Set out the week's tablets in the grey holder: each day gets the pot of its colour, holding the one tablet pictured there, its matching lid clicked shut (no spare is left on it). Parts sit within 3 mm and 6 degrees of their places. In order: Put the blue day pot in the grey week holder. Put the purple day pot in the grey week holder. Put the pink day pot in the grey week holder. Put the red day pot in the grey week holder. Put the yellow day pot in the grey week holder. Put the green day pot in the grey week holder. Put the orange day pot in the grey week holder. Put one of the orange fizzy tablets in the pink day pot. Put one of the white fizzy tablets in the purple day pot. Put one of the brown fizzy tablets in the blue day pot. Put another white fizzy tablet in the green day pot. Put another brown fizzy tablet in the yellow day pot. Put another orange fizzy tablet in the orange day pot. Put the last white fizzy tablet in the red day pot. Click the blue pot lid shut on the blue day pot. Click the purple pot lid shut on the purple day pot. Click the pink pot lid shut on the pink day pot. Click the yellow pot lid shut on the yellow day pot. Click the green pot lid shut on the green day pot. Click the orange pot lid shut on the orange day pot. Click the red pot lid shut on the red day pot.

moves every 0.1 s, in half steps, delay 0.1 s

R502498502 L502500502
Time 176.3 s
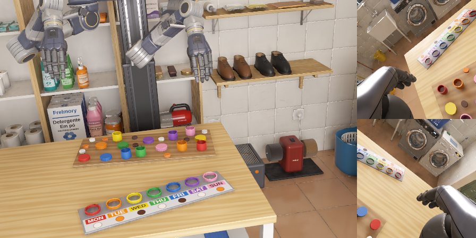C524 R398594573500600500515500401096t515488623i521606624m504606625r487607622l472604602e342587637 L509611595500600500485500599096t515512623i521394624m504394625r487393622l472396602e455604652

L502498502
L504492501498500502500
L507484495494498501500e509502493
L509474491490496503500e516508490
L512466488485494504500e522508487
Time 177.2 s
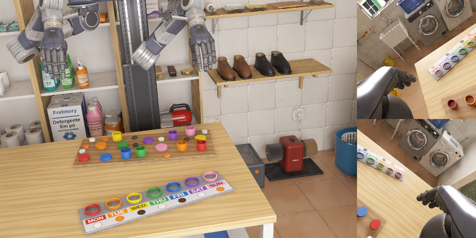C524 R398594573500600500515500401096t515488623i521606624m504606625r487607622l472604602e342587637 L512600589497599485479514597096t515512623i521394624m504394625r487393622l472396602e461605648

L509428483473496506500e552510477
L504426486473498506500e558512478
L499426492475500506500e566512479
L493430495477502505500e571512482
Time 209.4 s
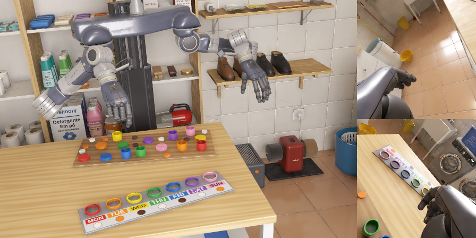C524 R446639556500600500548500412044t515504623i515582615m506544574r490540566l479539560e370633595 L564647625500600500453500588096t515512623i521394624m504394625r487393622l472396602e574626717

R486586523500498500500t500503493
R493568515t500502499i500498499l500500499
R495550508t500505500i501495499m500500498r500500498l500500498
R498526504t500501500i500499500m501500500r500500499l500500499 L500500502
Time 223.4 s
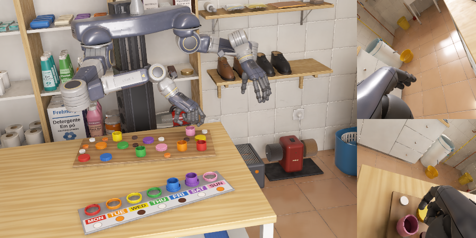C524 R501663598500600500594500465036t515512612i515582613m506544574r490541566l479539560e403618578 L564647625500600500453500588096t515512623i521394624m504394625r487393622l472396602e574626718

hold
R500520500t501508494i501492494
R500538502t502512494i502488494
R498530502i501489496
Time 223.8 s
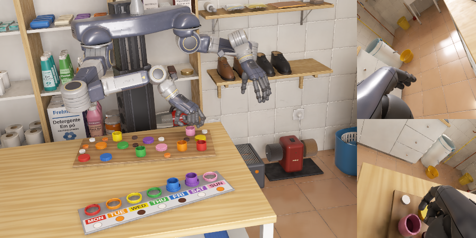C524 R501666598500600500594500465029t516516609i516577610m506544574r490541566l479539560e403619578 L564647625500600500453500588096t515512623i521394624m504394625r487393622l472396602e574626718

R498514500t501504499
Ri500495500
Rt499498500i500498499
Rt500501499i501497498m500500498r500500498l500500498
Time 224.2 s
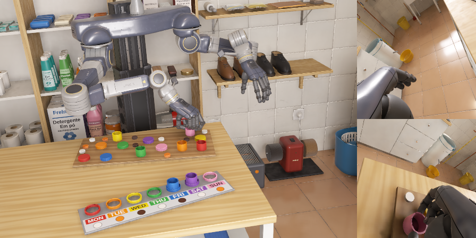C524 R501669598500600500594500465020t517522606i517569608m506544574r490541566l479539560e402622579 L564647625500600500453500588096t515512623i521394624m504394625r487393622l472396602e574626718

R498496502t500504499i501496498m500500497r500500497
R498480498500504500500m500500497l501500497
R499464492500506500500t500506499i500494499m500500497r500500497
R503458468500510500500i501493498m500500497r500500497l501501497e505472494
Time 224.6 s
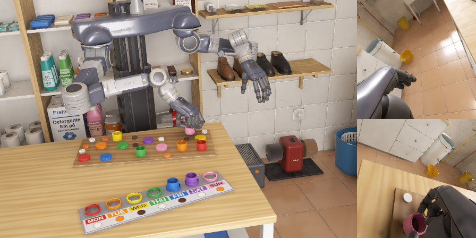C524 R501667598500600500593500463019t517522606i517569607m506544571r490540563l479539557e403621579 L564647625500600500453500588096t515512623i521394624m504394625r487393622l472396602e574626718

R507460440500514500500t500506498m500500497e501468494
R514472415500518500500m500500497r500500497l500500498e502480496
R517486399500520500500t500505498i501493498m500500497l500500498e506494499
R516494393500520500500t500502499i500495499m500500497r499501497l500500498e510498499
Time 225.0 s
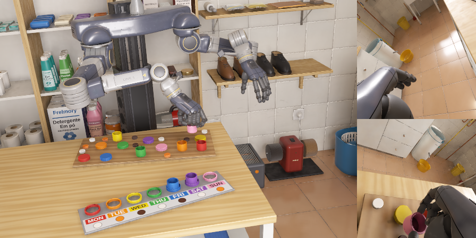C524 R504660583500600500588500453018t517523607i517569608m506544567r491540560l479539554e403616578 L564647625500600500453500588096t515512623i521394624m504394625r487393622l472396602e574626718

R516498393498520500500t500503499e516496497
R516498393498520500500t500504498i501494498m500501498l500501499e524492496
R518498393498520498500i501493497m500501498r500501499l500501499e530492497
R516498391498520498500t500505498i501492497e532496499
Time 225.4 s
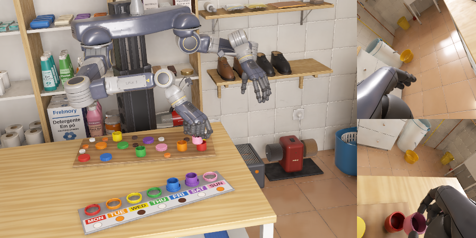C524 R508659559499600500580501440019t517523607i517569608m506544564r490541557l479540552e407615577 L564647625500600500453500588096t515512623i521394624m504394625r487393622l472396602e574626718

R516498393498520498500r500501499l500501499e542498500
R516498393498520500500r500501499e554494501
R517500395498520500500l500501499e562492504
R514508407498518500500e560496507
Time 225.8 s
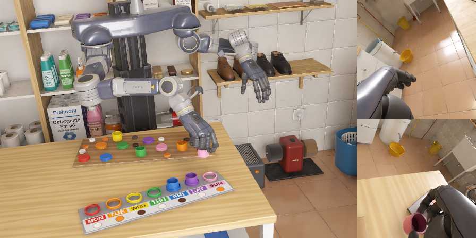C524 R512659535500600500570501429019t517523607i517569608m506545563r490542556l478541551e416613577 L564647625500600500453500588096t515512623i521394624m504394625r487393622l472396602e574626718

R511516421498516500500
R507524446498514500500
R504528472498510498500
R501520490498506498500
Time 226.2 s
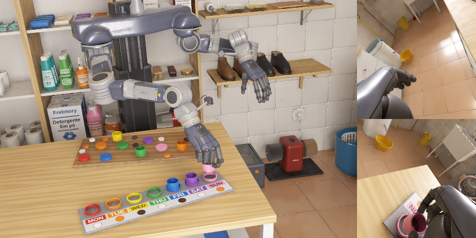C524 R514664520500600501562501421019t517523607i517569608m506545563r490543556l478542551e428613579 L565647625500600500453500588096t515512623i521394624m504394625r487393622l472396602e574626718

R498506498t500503498i501494498
Rt500501499i501496499m500500501r500500501l501500501
Rt500502499m500500502r500500502l501499502
R498500502t500501499i501497499
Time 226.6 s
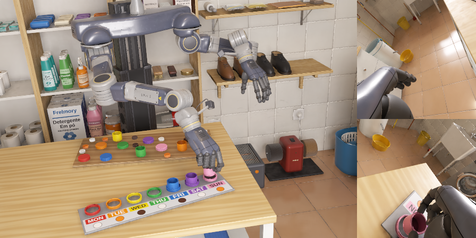C524 R514665519500600500560500420019t517523607i517569608m506545564r490542557l478542551e429615579 L564647625500600500453500588096t515512623i521394624m504394625r487393622l472396602e574626718

R500508504t500501500i500499500m500500499r500500499l500500499
R501516506t500499500i500501500
R500520504t499498500i499502500
R498518502t499496500i499503500
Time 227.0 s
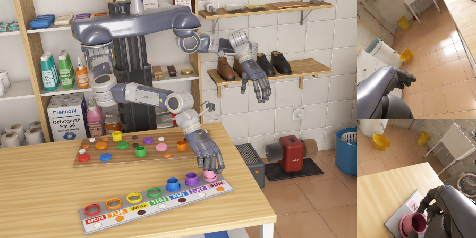C524 R515668520500600500560500420020t517522607i517570609m506545563r490542556l478541551e430616579 L564647625500600500453500588096t515512623i521394624m504394625r487393622l472396602e574626718

R498510502t498495500i499504499
R498498504t499490506i499511505m500499505r500499504l500499503
R495480506500498500500t499493505i499509505m500498507
R495464514500494500500m500498507r500499507l501498506
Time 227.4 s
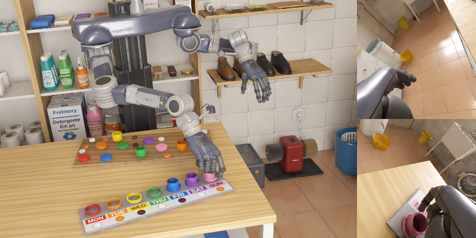C524 R515669520500600500560500420032t515514610i516579611m506544566r490542558l478541553e430617580 L564647625500600500453500588096t515512623i521394624m504394625r487393622l472396602e574626718

R494458542500490500500m500500506r500499505l500500503e471482491
R492464570500488500500m500501504r500499505l500500503e455486490
R488478591500484500500m500501503r500500502l500500502e449496491
R487490605500482500500r500500502e452502494
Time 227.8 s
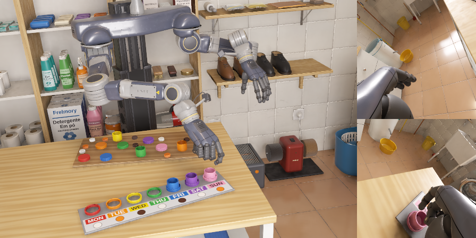C524 R514662530500600499566499425035t515512612i515582613m506543573r490540565l478540557e423614578 L564647625500600500453500588096t515512623i521394624m504394625r487393622l472396602e574626718

R486498611502482500500l501499502e458504496
R486500609502482500500
R489500601502482500500
R490502591502484500500
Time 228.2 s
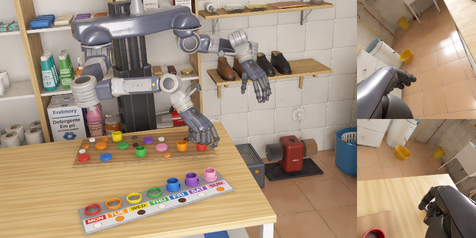C524 R511661554501600499576499435036t515512612i515582613m506544574r490540566l479539559e413615577 L564647625500600500453500588096t515512623i521394624m504394625r487393622l472396602e574626718

R492508570502488502500e490504501
R494512548502492500500e492504501
R496508524500494500500
R497504508
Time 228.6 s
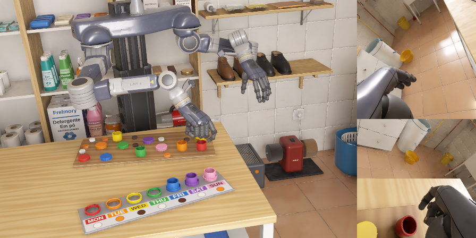C524 R510663567500600500581500441036t515512612i515582613m506544574r490540566l479539559e409616577 L564647625500600500453500588096t515512623i521394624m504394625r487393622l472396602e574626718

hold
hold
R498518502t501504495i501496494
R498536502t502512494i502489494
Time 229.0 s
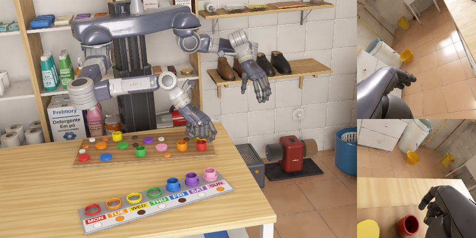C524 R510664567500600500582500442035t515512612i515582613m506544574r490540566l479539559e409616577 L564647625500600500453500588096t515512623i521394624m504394625r487393622l472396602e574626718

R498530502i501489496
R498514500t501510498
Rt500501500i500495500
Rt499496500i500499499
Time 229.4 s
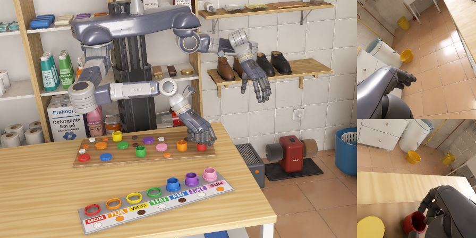C524 R510669567500600500581500442019t517523606i517571608m506544574r490540566l479539559e409620578 L564647625500600500453500588096t515512623i521394624m504394625r487393622l472396602e574626718

R498498502t500498499i501496498m500500498r500500498l500500499
R498496502t500503499i501495498m500500497r500500497l500500497
R496484500500502500500t501505499m500500497l501500497
R491472493500504500500t501507499i501495499m500500497r500500497
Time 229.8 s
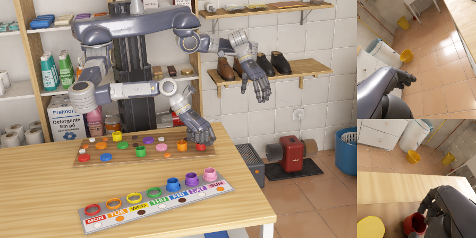C524 R510669567500600500581500442019t516522606i517568607m506544572r491540564l479539557e409620578 L564647625500600500453500588096t515512623i521394624m504394625r487393622l472396602e574626718

R478470480500508500500i501494499m500500497r500500497l501501498e484480497
R461478466500510500500i501493498m500500497l500500498e468486499
R448488451500514500500m500500497r499500497l500500498e460494502
R439496442500516500500m500500497l500500498e451500506
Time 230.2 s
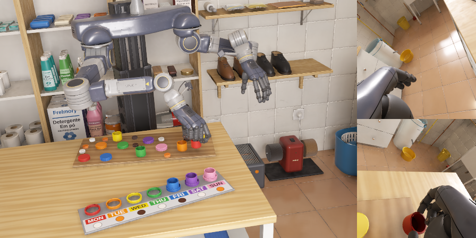C524 R504664561500600500578500437018t517523607i517569608m506544568r491540561l479539555e406617578 L565647625500600500453500588096t515512623i521394624m504394625r487393622l472396602e574626718

R432498434500516500500m500500497r500500497l500501498e451502508
R428498429500518500500e449500510
R424500427500518500500m500501497r500501498l500501498e451502512
R424500427500518500500e457502512
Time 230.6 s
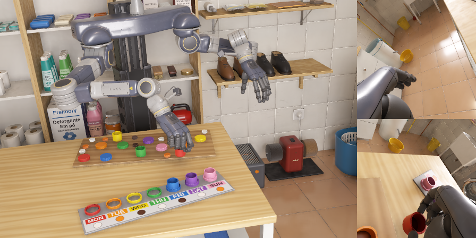C524 R490663547500600500569500427018t517523607i517569608m506544565r490540558l479540553e395617579 L564647625500600500453500588096t515512623i521394624m504394625r487393622l472396602e574626718

R424498427500518500500e465502511
R426498427500518500500r500501499l500501499e467500511
R426500429500520500500e473498510
R426498429498520500500e475498510
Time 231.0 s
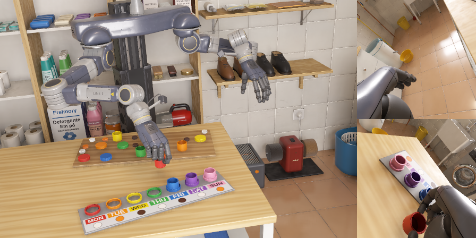C524 R473664530500600500558500418019t517523607i517569608m506545563r490541557l478541551e386617582 L564647625500600500453500588096t515512623i521394624m504394625r487393622l472396602e574626718

R426498427498518500500r499502499e483500507
R424498427500518500500e488498505
R426498427500518500500e496500502
R426498429498518500500e498498500
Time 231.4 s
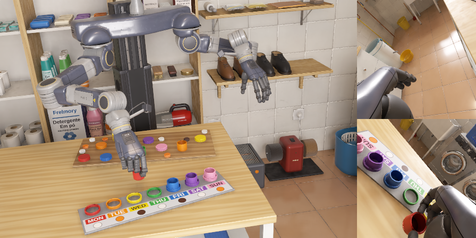C524 R457663514500600500546500411019t517523607i517569608m506545563r490543556l478542551e381617584 L564647625500600500453500588096t515512623i521394624m504394625r487393622l472396602e574626718

R426500429498518500500e502496498
R426498429500520502500
R432496434500518500500
R437498438498516500500
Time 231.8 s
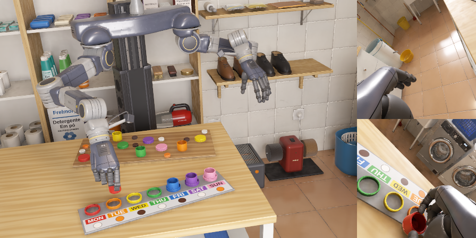C524 R441664498500600501533501406019t517523607i517569608m506545563r490543556l478542551e382616583 L564647625500600500453500588096t515512623i521394624m504394625r487393622l472396602e574626718

R444500447498514500500
R456500458498512502500
R467506469498510502500
R478510480500508500500
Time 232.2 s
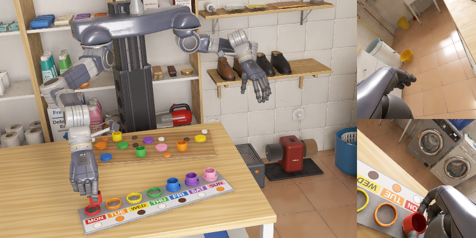C524 R430664487500600500523500403019t517523607i517569608m506545563r490543556l478542551e386616582 L564647625500600500453500588096t515512623i521394624m504394625r487393622l472396602e574626718

R489508491500504500500
hold
hold
R498498504
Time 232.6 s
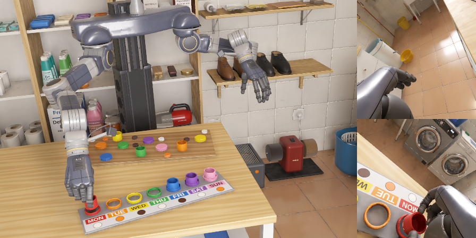C524 R428666484500600500521500402019t517523607i517569608m506545563r490543556l478542551e388616581 L564647625500600500453500588096t515512623i521394624m504394625r487393622l472396602e574626718

R498500504t500504498i501494498
R500508504t500501500i500498500e502498498
R502516502t500499500i500501500
R502518502t500497500i500502500
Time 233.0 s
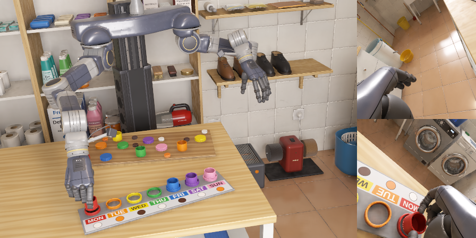C524 R428667485500600500521500402019t517523607i517570608m506545563r490543556l478542551e388616581 L564647625500600500453500588096t515512623i521394624m504394625r487393622l472396602e574626718

R502516504t500496500i500503500
R500508504t499496500i500504500
R498498504t498490506i498511505m500499505r500498504l500499504
R498482504500502500500t498493505m500498507r500499504l500499503
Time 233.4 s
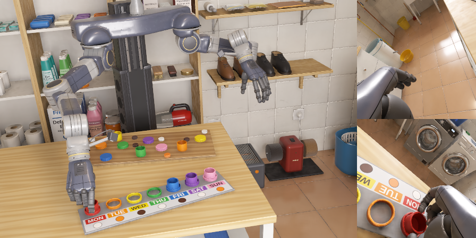C524 R428670485500600500521500402026t517518607i517574609m506545563r490543556l478542551e388617581 L564647625500600500453500588096t515512623i521394624m504394625r487393622l472396602e574626718

R499466510500506500500m500499508r500498507l501498505
R501462530500510500500t499499501m500500506r500500504l500500503
R499466554500514500500m500501504r500500503l500501503
R499476576500518500500r500500502l500500502e439486527
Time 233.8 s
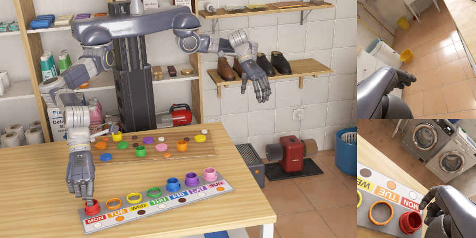C524 R428664489500600500515500401036t515512612i515582613m506543572r490541563l478540556e384615582 L564647625500600500453500588096t515512623i521394624m504394625r487393622l472396602e574626718

R500486592500520500500r500500502e439490531
R501494604502522500500m500500501e443494533
R502498611502522500500r500500502l501500501e451500532
R502500613502522500500e459500528
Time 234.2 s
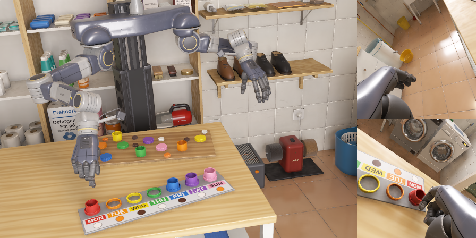C524 R428661509500600499500499400036t515512612i515582613m506544574r490541565l478540558e371613589 L564647625500600500453500588096t515512623i521394624m504394625r487393622l472396602e574626718

R502500613502522500500r500499501e463498527
R502500613502522500500l500499501e472498522
R502500613502522500500e480500516
R502500613502522500500
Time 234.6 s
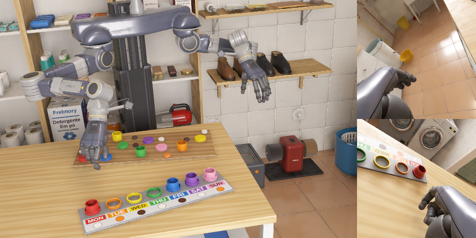C524 R429661533500600499483499401036t515512612i515582613m506544574r490540566l478539559e362613595 L564647625500600500453500588096t515512623i521394624m504394625r487393622l472396602e574626718

R502500613502522500500
R502500613502522500500e502508500
R500500612502524500500e509502493
R502500613502524500500e516476481
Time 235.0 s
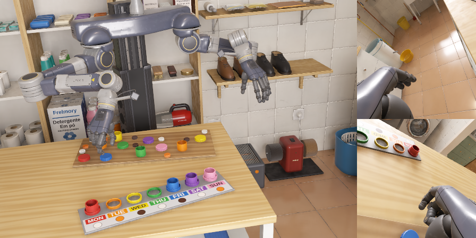C524 R429661558501600499467499406036t515512612i515582613m506544574r490540566l478539559e360615597 L564647625500600500453500588096t515512623i521394624m504394625r487393622l472396602e574626717

R502500613502522500500e525450472
R502500609504520502500e540438461
R503500603504520502500e554440457
R502500589502518500500e560444461
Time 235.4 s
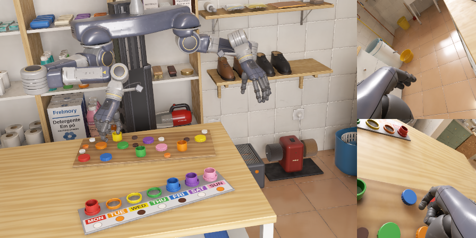C524 R430661581500600499452499412036t515512612i515582613m506544574r490540566l478539559e365606592 L564647625500600500453500588096t515512623i521394624m504394625r487393622l472396602e574626717

R499502574502516500500e565454468
R499508556502514500500e557466471
R501512538502512502500e550476476
R500510520e531486487
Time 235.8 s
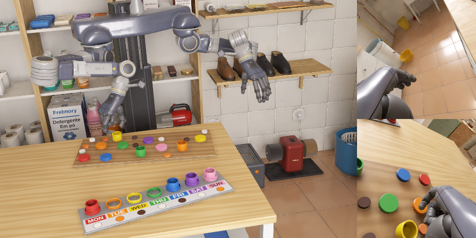C524 R430662595501600499442499419036t515512612i515582613m506544574r490540566l478539559e378596585 L564647625500600500453500588096t515512623i521394624m504394625r487393622l472396602e574626717

R499502506502502500500
hold
hold
R500500502
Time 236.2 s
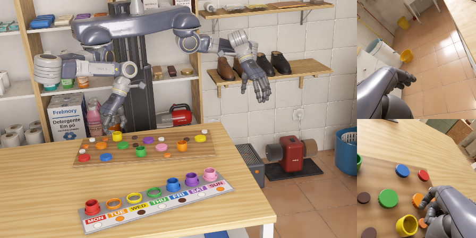C524 R430663597500600500440500420036t515512612i515582613m506544574r490540566l478539559e381594583 L564647625500600500453500588096t515512623i521394624m504394625r487393622l472396602e574626717

hold
R502512502t501507494i501492494e507498495
R502532502t502512494i502488494e521492492
R502536500i502489496e525494492
R500522500i501494499e512496495
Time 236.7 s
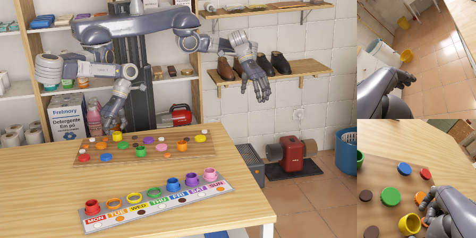C524 R430667597500600500440500420026t516518608i516575608m506544574r490540566l478539559e383594583 L564647625500600500453500588096t515512623i521394624m504394625r487393622l472396602e574626717

R498508502t500501500i500495500e502498498
R498502502t500497500i500499500e500502500
Rt500500499i501497498m500500498r500500498l501500498
Rt500504499i501496498m500500497r500500497
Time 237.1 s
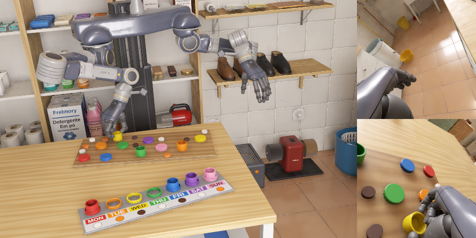C524 R430670597500600500441500420020t517521607i517569608m506544574r490540566l478539559e385594582 L564647625500600500453500588096t515512623i521394624m504394625r487393622l472396602e574626717

R500490500500498500500t500505499m500500497l501501497e500482502
R500474496500492500500t500506499i500494499m500500497r500500497e487470509
R506468478500486500500m500500497r500500497l501501498e470484517
R510474455500482500500t501506498i501493498m500500497r500500497l500500498e454500522
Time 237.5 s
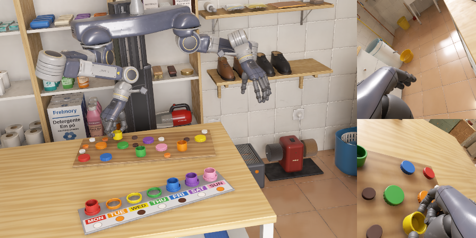C524 R431667596500600500443500418019t517523606i517569607m506544571r490540563l479540556e384591583 L564647625500600500453500588096t515512623i521394624m504394625r487393622l472396602e574626717

R516484431500478500500m500500497r500500497l500500498e450506524
R522494412500474500500m500500497l500500498e454508522
R525498400498472500500t500505498m500500497r500501497l500501498e466502519
R525498396498472498500e473508516
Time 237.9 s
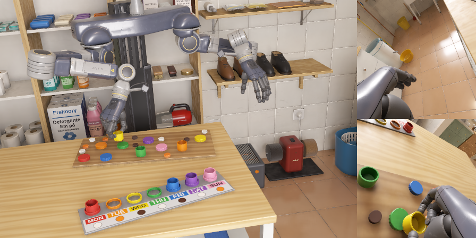C524 R434664582500600501457501410018t517523607i517569608m506544567r490540560l479540554e374591588 L564647625500600500453500588096t515512623i521394624m504394625r487393622l472396602e574626717

R528498394498472498500m500500497r500501498l500501498
R528500394498472500500
R528500394498472500500e502506496
R528500394498472498500m500501499r500501499e511506493
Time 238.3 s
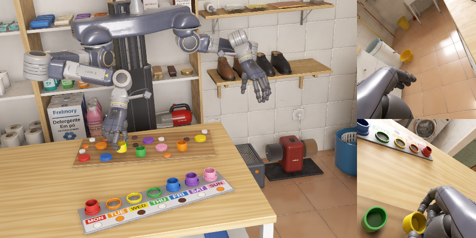C524 R440663559500600500476500403018t517523607i517569608m506544563r490541557l478541551e371593589 L564647625500600500453500588096t515512623i521394624m504394625r487393622l472396602e574626717

R530498394498470498500e515508489
R529498396498470500500e524512484
R529500396498472500500t499505498r499502499e530516481
R530500394500472498500e536524477
